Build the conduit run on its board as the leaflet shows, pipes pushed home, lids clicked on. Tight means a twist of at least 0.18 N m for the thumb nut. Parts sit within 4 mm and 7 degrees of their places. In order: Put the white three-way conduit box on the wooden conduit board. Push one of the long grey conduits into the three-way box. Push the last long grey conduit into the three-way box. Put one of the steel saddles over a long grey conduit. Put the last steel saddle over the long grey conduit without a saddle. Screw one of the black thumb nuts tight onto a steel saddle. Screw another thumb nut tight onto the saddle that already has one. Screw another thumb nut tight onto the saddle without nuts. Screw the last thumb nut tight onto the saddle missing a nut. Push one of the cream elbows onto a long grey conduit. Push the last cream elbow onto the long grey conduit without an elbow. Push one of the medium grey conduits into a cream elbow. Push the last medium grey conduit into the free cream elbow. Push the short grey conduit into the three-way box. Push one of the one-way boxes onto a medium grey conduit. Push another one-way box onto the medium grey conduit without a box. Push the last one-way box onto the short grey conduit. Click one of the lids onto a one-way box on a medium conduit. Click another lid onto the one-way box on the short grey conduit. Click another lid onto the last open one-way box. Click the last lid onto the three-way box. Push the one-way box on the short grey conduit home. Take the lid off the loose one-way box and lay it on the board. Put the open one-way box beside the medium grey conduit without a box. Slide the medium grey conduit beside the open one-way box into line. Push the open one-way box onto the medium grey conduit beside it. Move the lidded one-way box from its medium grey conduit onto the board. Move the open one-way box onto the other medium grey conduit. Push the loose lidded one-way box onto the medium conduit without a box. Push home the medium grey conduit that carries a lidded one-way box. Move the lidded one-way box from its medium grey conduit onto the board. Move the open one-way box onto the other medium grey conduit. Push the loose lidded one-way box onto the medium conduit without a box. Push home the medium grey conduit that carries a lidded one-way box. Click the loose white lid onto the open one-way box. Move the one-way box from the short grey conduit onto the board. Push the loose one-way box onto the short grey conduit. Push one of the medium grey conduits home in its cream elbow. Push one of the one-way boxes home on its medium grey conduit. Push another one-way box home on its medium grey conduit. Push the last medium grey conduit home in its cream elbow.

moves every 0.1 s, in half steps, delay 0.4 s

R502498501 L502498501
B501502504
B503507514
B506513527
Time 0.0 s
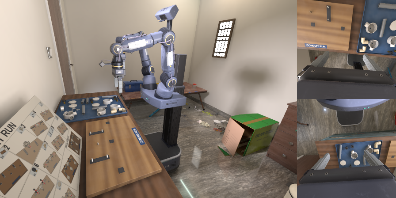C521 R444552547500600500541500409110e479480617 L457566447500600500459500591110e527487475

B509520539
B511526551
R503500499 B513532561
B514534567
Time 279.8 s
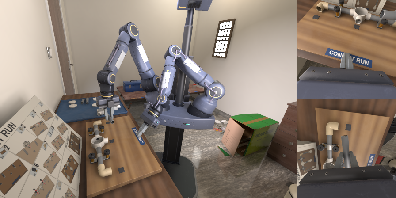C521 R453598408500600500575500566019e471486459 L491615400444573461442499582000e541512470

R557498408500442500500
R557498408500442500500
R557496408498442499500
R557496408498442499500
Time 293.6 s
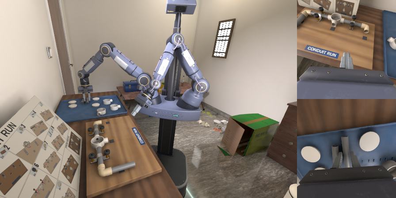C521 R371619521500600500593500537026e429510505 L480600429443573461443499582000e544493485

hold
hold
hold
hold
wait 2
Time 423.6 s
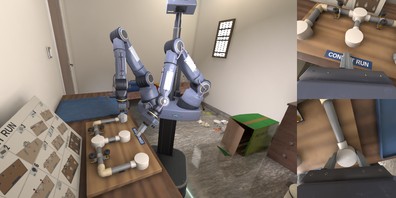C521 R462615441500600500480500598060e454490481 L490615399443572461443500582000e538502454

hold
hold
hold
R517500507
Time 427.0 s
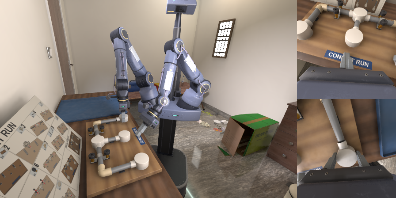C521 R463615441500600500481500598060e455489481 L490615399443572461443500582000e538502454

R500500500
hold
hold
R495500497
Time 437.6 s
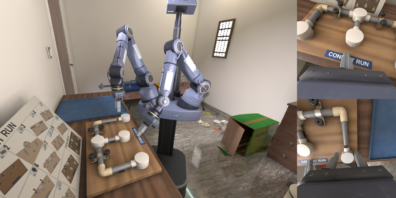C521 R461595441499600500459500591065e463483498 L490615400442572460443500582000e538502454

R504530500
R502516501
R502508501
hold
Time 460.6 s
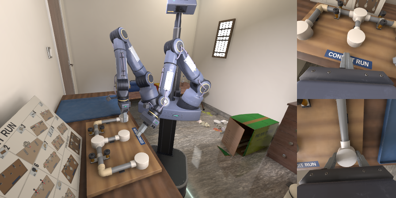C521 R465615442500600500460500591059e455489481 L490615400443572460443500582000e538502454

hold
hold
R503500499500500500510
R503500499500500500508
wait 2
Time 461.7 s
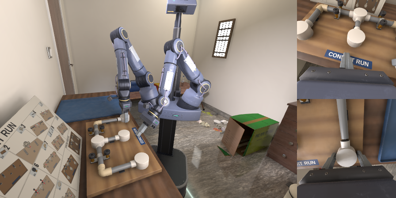C521 R466615443500600500460500591067e455489481 L490615400443572460443500582000e538502454

R511450429
R515468406
R519480399
R521482398e484528430
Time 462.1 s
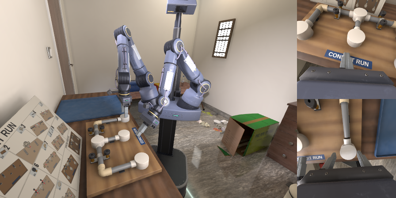C521 R467602438499600500460500591073e459485490 L490615400443572460443500582000e538502454

R522482396
R521484398
R521492411
R519506428
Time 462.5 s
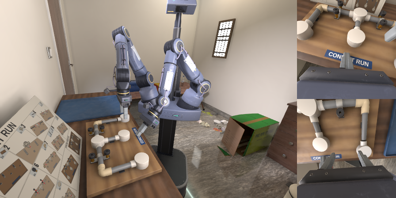C521 R470596417500600500459500591073e457489477 L490615400443572460443499582000e538502454

R511530458
R505548482
R502542496
R502526501
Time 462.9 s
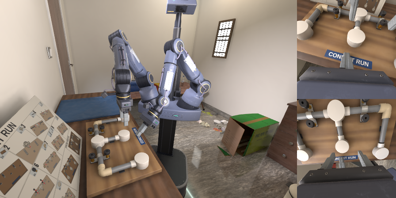C521 R474595396500600500460499591073e456496462 L490615400443572461443499582000e538502454

R504514502
hold
R502502501
hold
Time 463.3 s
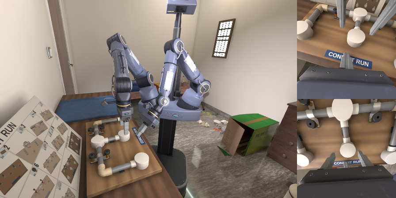C521 R474603395500600500460500591073e456500457 L490615400443572461443499582000e538502454

hold
hold
R500518504500496500500
R495536509500494500500
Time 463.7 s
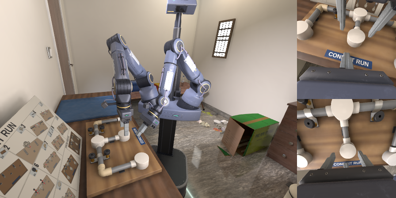C521 R474604395500600500460500591073e456500456 L490615400443572461443499582000e538502454

R496542507500496500500
R501538503
R503526499
R502514501
R502506501
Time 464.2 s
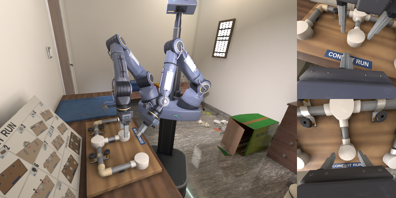C521 R473610396500600500457500590073e455503454 L490615400443572460443499582000e538502454

hold
hold
R503500499500500500460
R503500499500500500460
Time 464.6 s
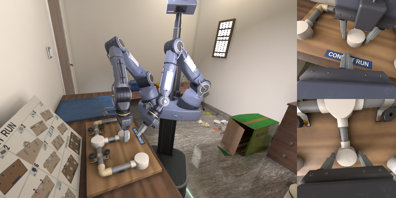C521 R473615396500600500457500590073e454505452 L490615400443572461443499582000e538502454

R502498501500500500460
R502498501500500500460
R502498501500500500490
R502498501500500500490
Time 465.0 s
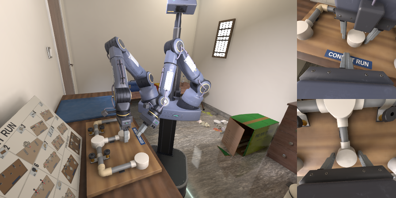C521 R473615396500600500457500590060e454505452 L490615400443572461443499582000e538502454

R502498501500500500490
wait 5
R504498502
R505498503
hold
R506498501
hold
hold
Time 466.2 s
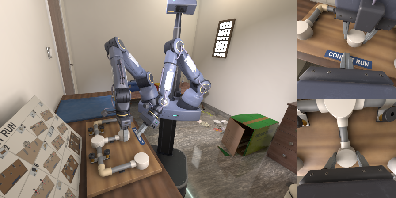C521 R473615396500600500457500590059e454505452 L490615400443572461443499582000e538502454

R505498498500502500500
R507498495500504500500
R506498494500504500500
R506498494497504501500
R506498494
R505498496500502500500
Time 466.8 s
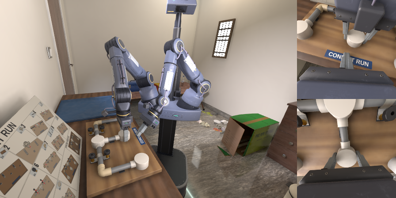C521 R473615396500600500458500591059e455505451 L490615400443572461443499582000e538502454

hold
hold
hold
R502498501500500500510
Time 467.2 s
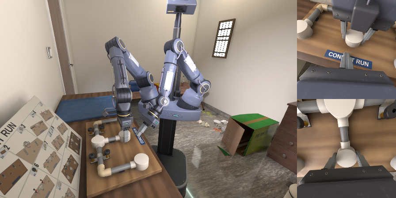C521 R474615395500600499460501592059e455505451 L490615400443572460443499582000e538502454

R502498501500500500508
hold
hold
hold
hold
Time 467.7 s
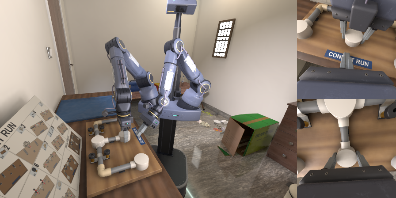C521 R474615394500600500461500592062e455505451 L490615400443572461443499582000e538502454

hold
hold
hold
hold
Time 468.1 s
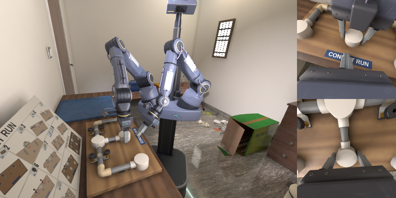C521 R474615395500600500461500592067e455505451 L490615400443572461443499582000e538502454

R502470501
R503442504499502502506
R501428512499510502500
R499434527500522500500
R494452545501540498500
R490468561500556500500
R490476569500566500500
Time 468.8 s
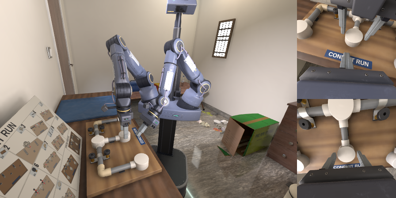C521 R473603396500600499466501594073e456500456 L490615400443572461443499582000e538502454

R490478572502568501500
R489478574502570501500
R489478574500568500500
R489478574501568498500
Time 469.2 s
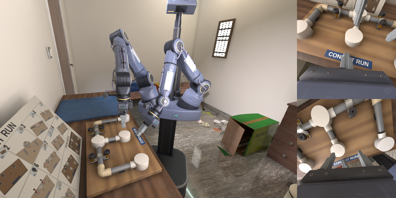C521 R472597408500600499502501600073e458491469 L490615400443572460443499582000e538502454

R489478574501570498500
R489478571502568501500
R490480569502564501500
R493488560500556500500
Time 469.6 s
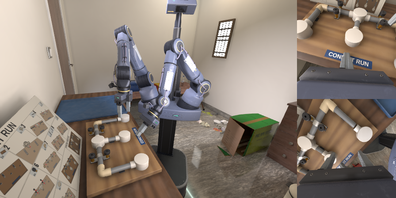C521 R469592424500600499552501586073e462485485 L490615400443572460443500582000e538502454

R494500545500544500500
R496526528503526499500
R501548512502512501500
R501546503
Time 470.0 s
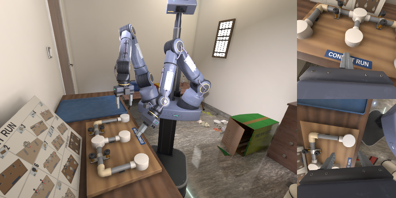C521 R467588440500600499587501549073e466482501 L490615400443572460443500582000e538502454

R502530501500500500500
R503516499
R503508499
hold
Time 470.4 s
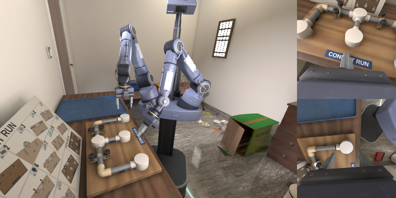C521 R466596443499600500592501540073e465482498 L490615400443572460443500582000e538502454

hold
hold
R501520498
R501538498
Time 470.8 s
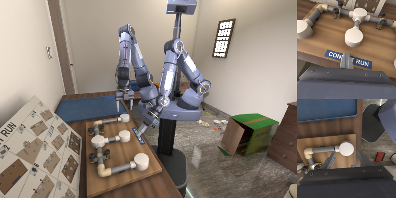C521 R466598443500600500591500540073e464482496 L490615400443572460443500582000e538502454

R502544501
R502534501
R502524501
R502514501
R502506501
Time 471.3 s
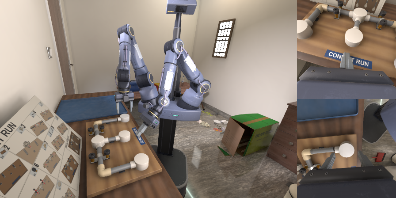C521 R466604442500600500591500541073e462484489 L490615400443572460443500582000e538502454

R503502499
R503502499
hold
hold
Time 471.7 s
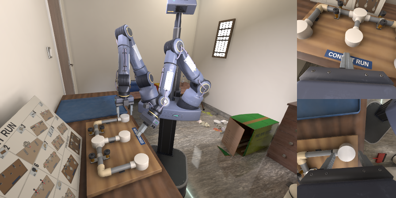C521 R466609443500600500591500541073e461485486 L490615400443572460443500582000e538502454

R500498500500500500460
R500498500500500500460
R502500501500500500460
R503500499
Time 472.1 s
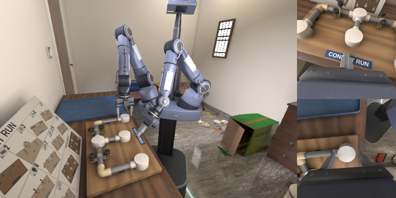C521 R466609443500600500591500541073e461485485 L490615400443572460443500582000e538502454

R503500499500500500460
R503498499500500500490
R502498501500500500490
R502500501500500500490
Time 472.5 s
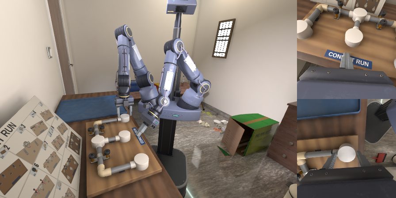C521 R466609443500600500591500540058e461485485 L490615400443572460443500582000e538502454

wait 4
L515516506505498491500
L508496502503500495500
L504478497497500501500
L501464494493502508500
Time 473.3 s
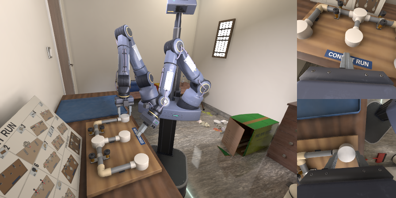C521 R466609443500600500591500541057e461485485 L490615400443572460443500582000e538502454

L519474494491502513500e499496506
L540488490488502518540e487510495
L548496487486504522540e482524479
R502494501 L548498483485506524540e483534461
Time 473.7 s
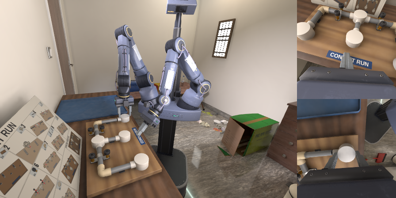C521 R466609442500600500591500541057e461485486 L491610399440569459443500582000e540500455

R502474501 L539500478484504525540
R504452497 L528502474482504524540
R510442485 L524502472482504524540
R520446468500498500500 L522502471485504524540
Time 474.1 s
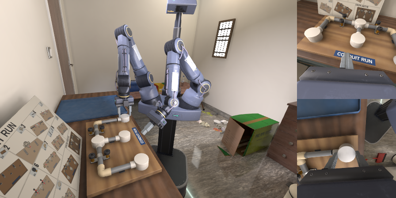C521 R466608442500600500591500541057e461485486 L500609395429553455446499584013e537504451

R533466443500496500500 L521502475486504522535
R545486422500496500500 L517502477487504520500
R549498413500496500500 L513500484490502515500
R548500412500496500500 L508500493493502508500
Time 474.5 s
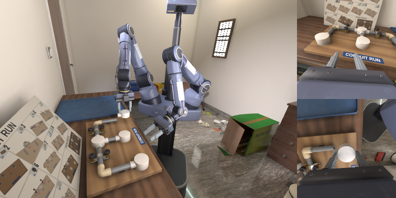C521 R469597437500600500591500541057e464482493 L505610389419534452448500586071e535514438

R550500409500496500500 L505498498
R549500413497496501500 L503500499499500502500
R550500411497494501500
R548498412
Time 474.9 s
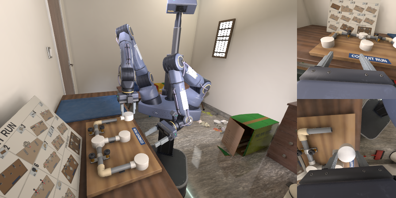C521 R477596420500600500590500544057e464486477 L507610386416524451450501587084e535522430

R549500410500496500500
R548500415500496500500
R545504422498496499500
R539512432498496499500
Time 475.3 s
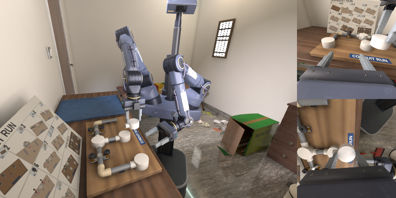C521 R488596398500600500588500547057e467491460 L507610385416523451450501587084e535523430

R525532454
R513548480
R504548497
R499536502 L501498503
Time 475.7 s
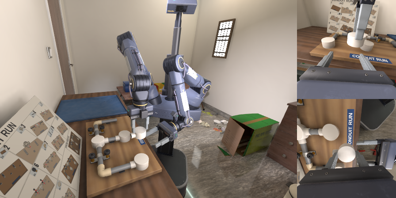C521 R497598381500600500587500550057e473499446 L507610385416523451450501587084e535523430

R499524502
R501512503
R501506503
R501502503
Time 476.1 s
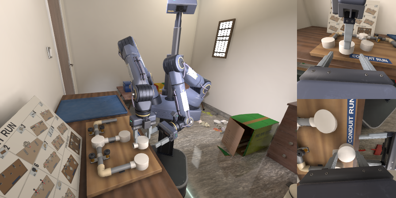C521 R498607380500600500587500550057e474504440 L507610385416523451450501587084e535523430

hold
hold
L485506490
L468512480
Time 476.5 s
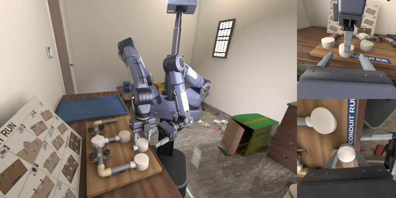C521 R498609380500600500587500550057e474505439 L507610385416523451450501587084e535523430

L461512476e489514503
L464510478e487512507
L468508483
L475502487502500501500
L484500491
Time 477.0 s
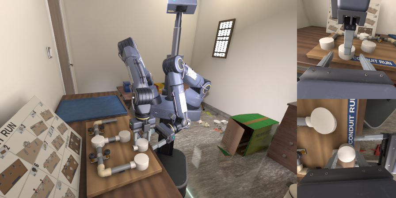C521 R498609380500600500587500550057e474505439 L502612382416523451450501587084e534525430

L493500496
L498498499
L498498499
hold
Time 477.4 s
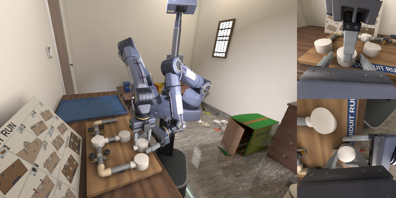C521 R498609380500600500587500550057e474505440 L495613378416523452450500587084e533526431

hold
L502498501500500500460
L502498501500500500460
L502498501498500499460
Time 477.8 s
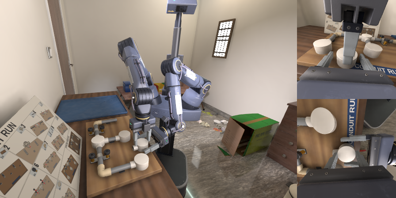C521 R498609380500600500587500550057e474505440 L495613378416523452450500587084e533526431

L502498501498500499460
L501500503500500500460
L504500502500500500490
L504498502500500500490
L502500501500500500490
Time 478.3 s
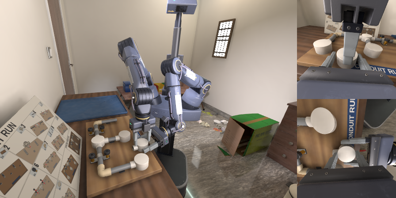C521 R498609380500600500587500550057e474505440 L495613378416523452450500587059e533526431

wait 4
L504504502
L505510503
R502496501 L505516503
R500490500 L507522504
R501484498 L507526504
R501480498 L509528505
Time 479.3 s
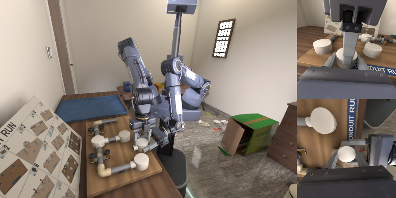C521 R498609380500600500587500550057e474505439 L495613378416523452450500587059e533526430

R501484498
R504486497
R504486497
R502486496
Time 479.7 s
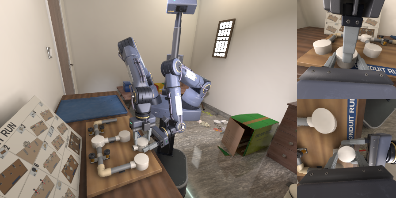C521 R498607380500600500587500549057e474505440 L495613378415521452451500587059e533527430

R501488498
R503492499
hold
hold
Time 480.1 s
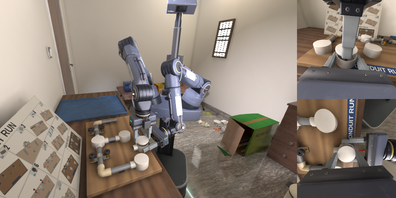C521 R498604379500600500587500550057e474504441 L495613378415520452451500587059e533528429

hold
R493484510 L502514501502500496500
R484474521 L496502498500500500525
R467480544500502500500 L496498498499500502500
R451492565500506500500 L499498502
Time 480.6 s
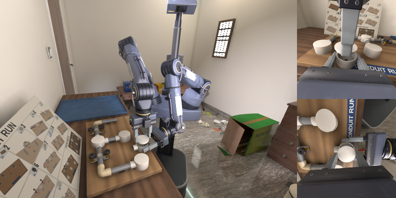C521 R498604379500600500587500550057e475504441 L495613378415520452451500587059e533528429

R443498576500506500500 L516494513502500496500e498494508
R440500581500506500500 L533492523503500495500
R438500580500506500500 L546488529503500495500
R440500577500506500500 L548484528
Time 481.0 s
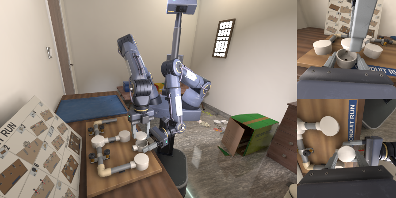C521 R491600387500600500588500548057e470498449 L494613377415520451451500587080e533528429

R440502577500506500500 L545484527
R443504576501506503500 L538488523
R455520562501506503500 L527492517
R472536539 L515494510
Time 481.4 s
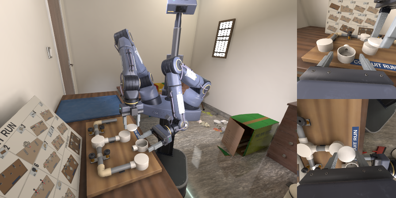C521 R480600402501600499590500544057e464491464 L502611382416524452450500587084e535523430

R488548518 L509498505
R496552507500500500500
R502540501
R502524501 L502498501
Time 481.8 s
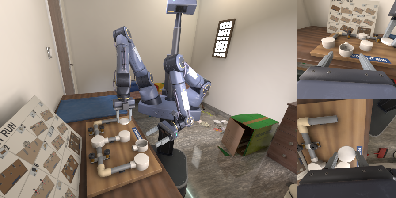C521 R468605417500600499591501541057e461489471 L509609386416524452450500587084e536522430

R502510501
R502504501
hold
R502500501
